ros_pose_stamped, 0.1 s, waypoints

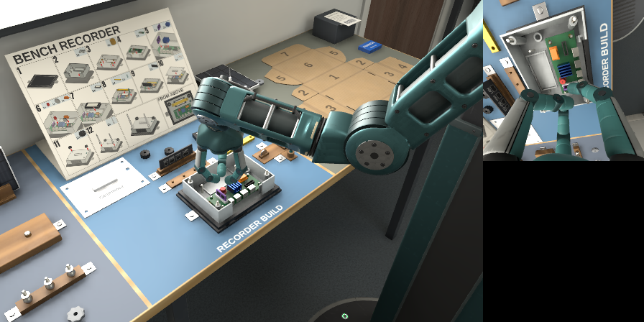R 207 -432 876, -1 0 -100, 73 68 0, 9, tips 0 9 131, 14 8 151, -12 7 150. Base. Camera 646 69 1486, -54 -54 -65, -71 70 1
pose: {position: {x: 0.2066, y: -0.4318, z: 0.8759}, orientation: {x: -0.400, y: -0.917, z: 0.001, w: 0.003}}
gripper: {position: 0.0090}
thumb: {thumb_x: 0.0000, thumb_y: 0.0088, thumb_z: 0.1306}
index: {index_x: 0.0142, index_y: 0.0082, index_z: 0.1514}
middle: {middle_x: -0.0115, middle_y: 0.0067, middle_z: 0.1501}
base: {forward: 0.0000, left: 0.0000, turn_left: 0.000}

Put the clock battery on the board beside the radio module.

pose: {position: {x: 0.2069, y: -0.4317, z: 0.8751}, orientation: {x: -0.400, y: -0.917, z: 0.001, w: 0.003}}
gripper: {position: 0.0191}
thumb: {thumb_x: 0.0000, thumb_y: 0.0209, thumb_z: 0.1189}
index: {index_x: 0.0141, index_y: 0.0083, index_z: 0.1515}
middle: {middle_x: -0.0140, middle_y: 0.0082, middle_z: 0.1530}
base: {forward: -0.0002, left: 0.0000, turn_left: 0.000}
